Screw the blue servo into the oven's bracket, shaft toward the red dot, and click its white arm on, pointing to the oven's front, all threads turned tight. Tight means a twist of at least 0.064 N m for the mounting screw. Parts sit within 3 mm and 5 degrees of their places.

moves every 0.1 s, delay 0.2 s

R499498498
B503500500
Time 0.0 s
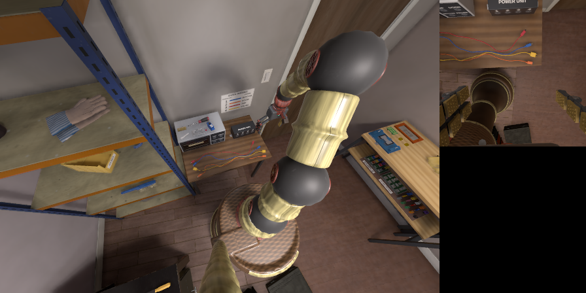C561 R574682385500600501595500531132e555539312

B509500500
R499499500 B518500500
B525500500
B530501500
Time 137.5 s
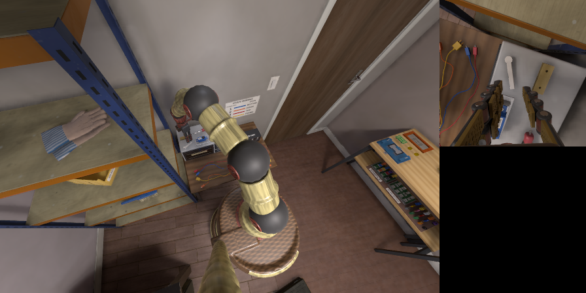C561 R437726390500600500435500576034e485582331

R494518492
R500512498499500501500
hold
hold
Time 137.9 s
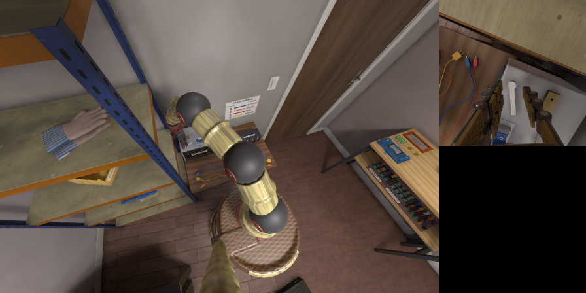C561 R433734385500600500432500573034e481587331

hold
hold
R501506498500499500500
R501513498500498501500
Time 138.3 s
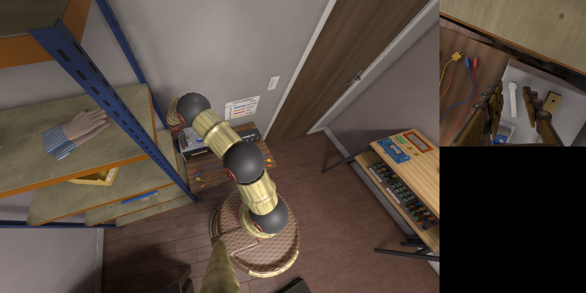C561 R432734385499600500432500573034e481587331

R502517498
R501515499501500501474
R501511499
R501506498500500500500
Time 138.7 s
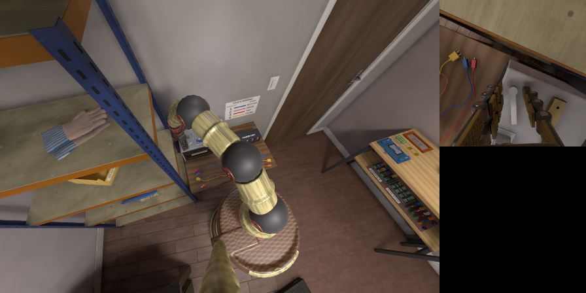C561 R432741384499600500431499572034e480592332

R502501499
hold
hold
hold
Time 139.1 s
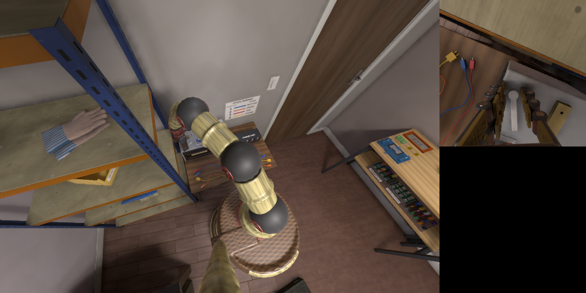C561 R433743384499600500431499572018e480593333

hold
R501490499
R501480499
R502464500500501500500
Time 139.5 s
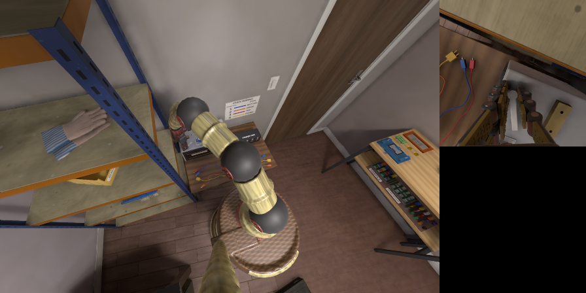C561 R433742384499600500431499572015e480593332

R505455501500506500500
R514461506500521500500
R525476510500538499500
R531491513499547499500
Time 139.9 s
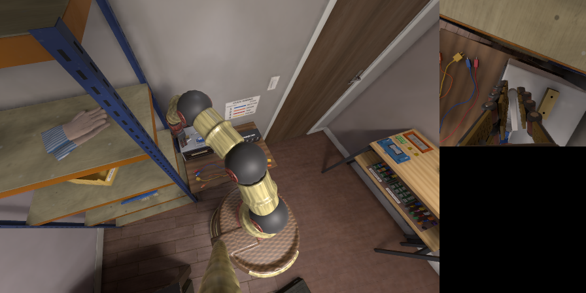C561 R435726385498600501441498581015e484581329

R532496515500549500500
R532499514500549499500
R531498513500549499500
R531497513501549500500
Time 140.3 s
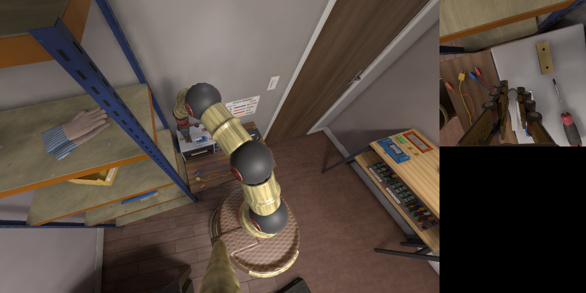C561 R447725391499600500507500600015e491579332

R532498513501549500500
R530498512500547500500
R528499512500543500500
R523499510501536499500
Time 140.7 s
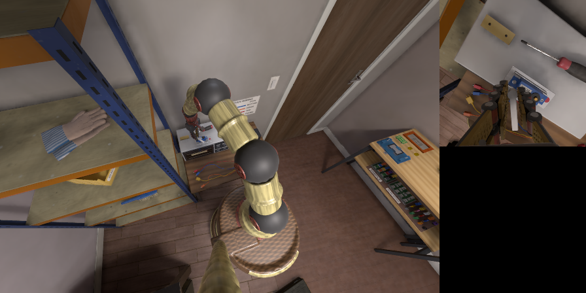C561 R459724397499600501571500571015e497577336

R518500507501528499500
R512502504500519500500
R507504502500510500500
R504503500500504500500
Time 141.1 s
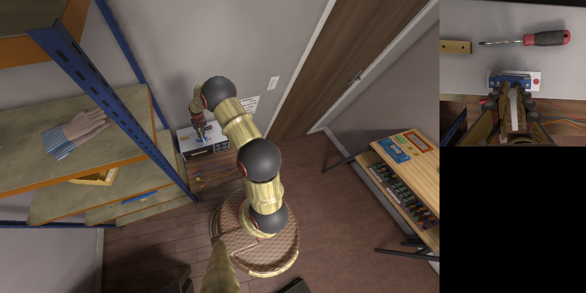C561 R467725401500600501594499535015e501578337

R502500499
hold
hold
R502500501501501500500
R502502502
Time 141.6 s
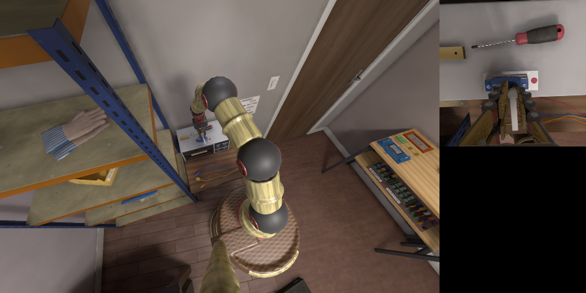C561 R468726401500600501595499532015e501579338

R502502501
hold
hold
hold
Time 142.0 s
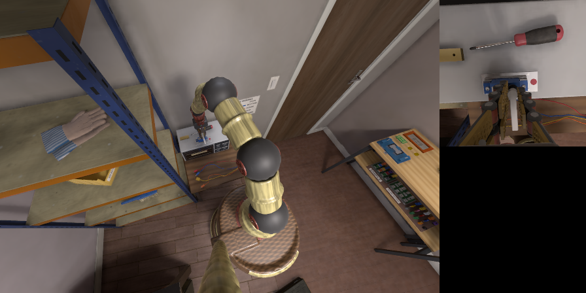C561 R468728402500600502595499531015e501579338

R501501499
R501504499499500500500
R501505499
R501502499
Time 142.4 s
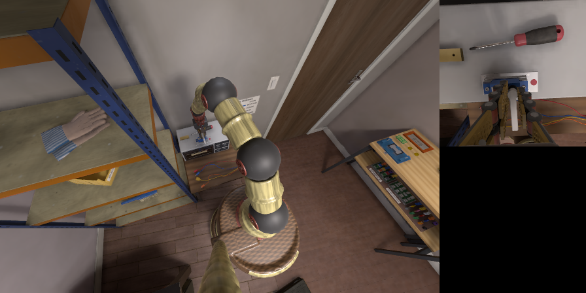C561 R468729402501600502595499531015e500580339

R501502499
hold
hold
R500501499
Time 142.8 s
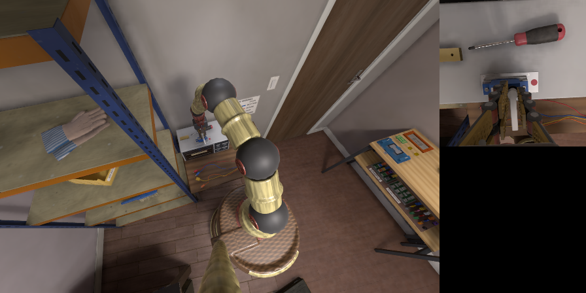C561 R467729402501600501595499531015e500581340

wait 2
R500500498
hold
R500500497
R501500497
R502500497
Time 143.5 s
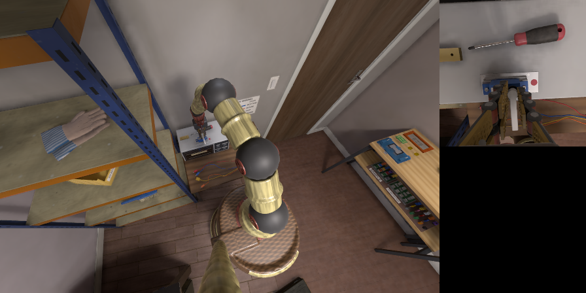C561 R467729402501600501595499531015e500581339

R503500498
R503500499
hold
hold
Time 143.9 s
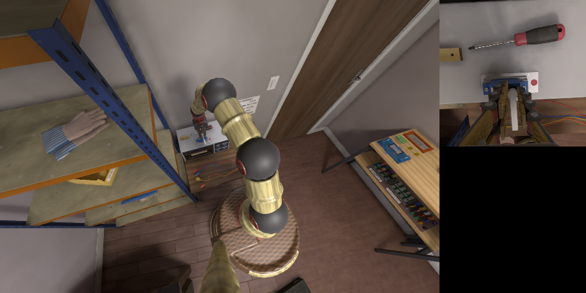C561 R468729402500600502595499531015e501581339

hold
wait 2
R501500499
R501501499
hold
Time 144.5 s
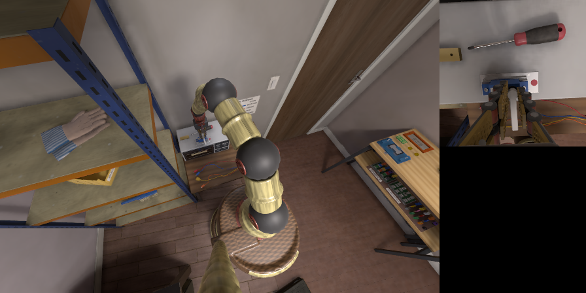C561 R468730402500600501595499531015e501581339

hold
R501498499
R501498499500500500510
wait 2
Re496500506
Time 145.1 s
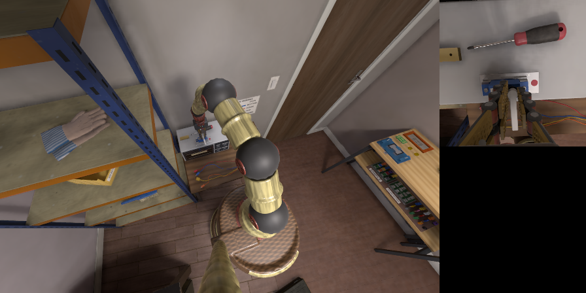C561 R468730402501600501595499531015e500581339

hold
hold
R501497499
R501494499
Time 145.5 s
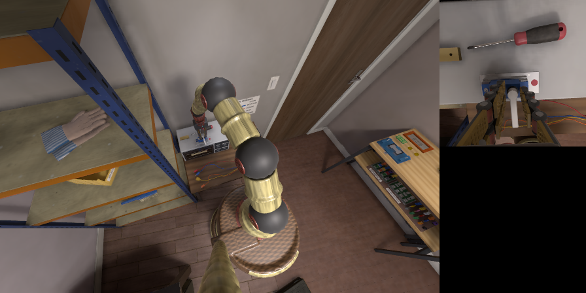C561 R468730402501600501595499531025e500581340

R501491499
R502490499499500501500
R502491499
R502494500
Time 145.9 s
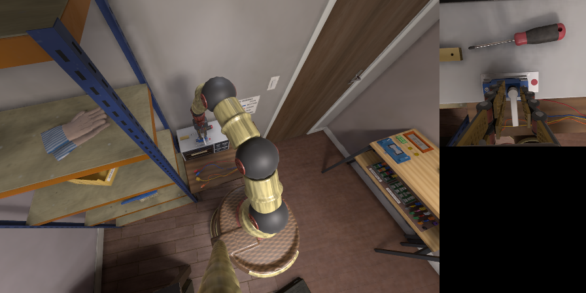C561 R468728401500600501595500531025e501579339

hold
R501498499
R501498499500500500483
hold
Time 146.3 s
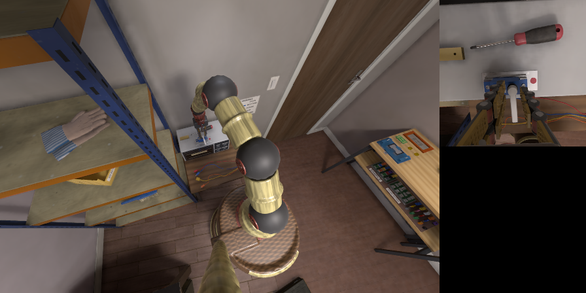C561 R468727402500600500595500531025e501579339

hold
hold
hold
hold
hold
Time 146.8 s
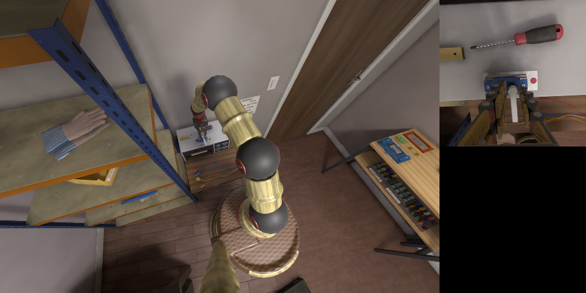C561 R468727402500600500595500531014e501578339

hold
hold
R501501499
R501504499
R501506499
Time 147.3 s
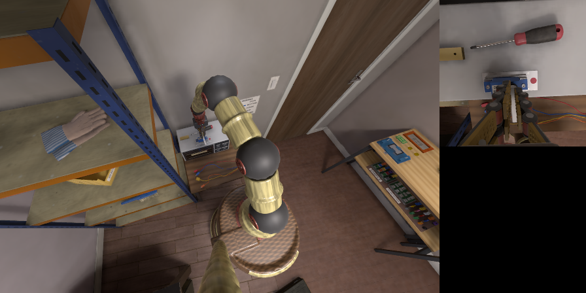C561 R468727402500600500595500531006e501579339

R501506499
R502507499
R502511499
R502515499
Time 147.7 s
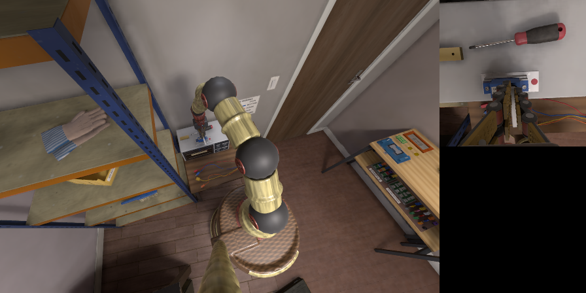C561 R467729402500600500595500531005e500580341

R502519499
R502522499
R502524499
hold
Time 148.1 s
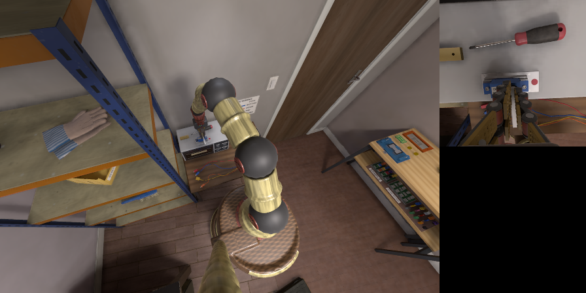C560 R466729405500600501595500531005e498582344

R502523499
R502518499
R502512499
R502506499
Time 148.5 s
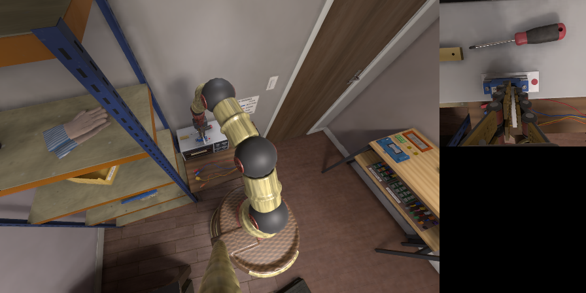C560 R466729405500600500595500531005e498582345

R502500499
R502495499
R502491498501500500518
R502490497
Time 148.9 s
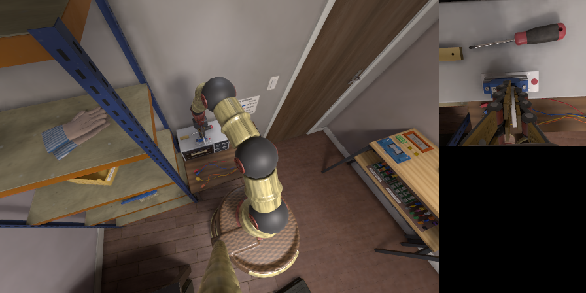C561 R467728402500600499595500531005e500581341

hold
hold
hold
hold
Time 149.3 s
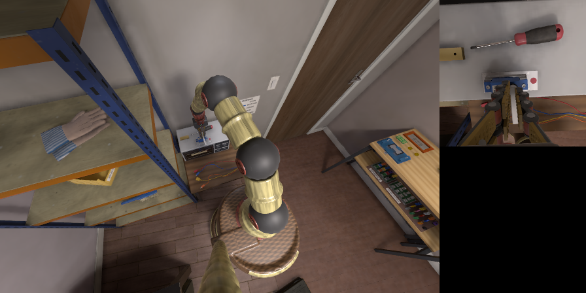C561 R468726402500600500595500531019e501578339

hold
hold
hold
R502501499
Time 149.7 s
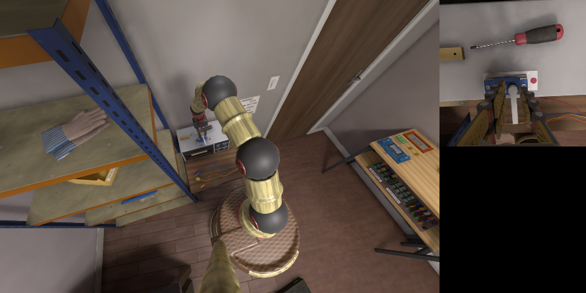C561 R468727401500600500595500531024e501579339

R502505499
R502508499
R501507500
hold
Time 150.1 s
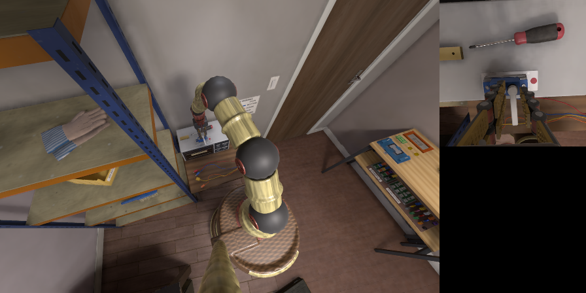C561 R468729402501600500595500531024e500580340

R501499499
R501498498500500501487
hold
hold
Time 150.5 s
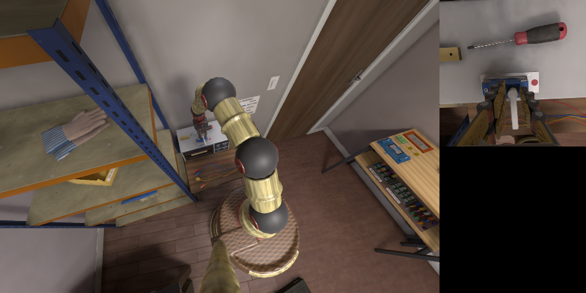C561 R468730401500600500595500531024e500581340

hold
hold
hold
hold
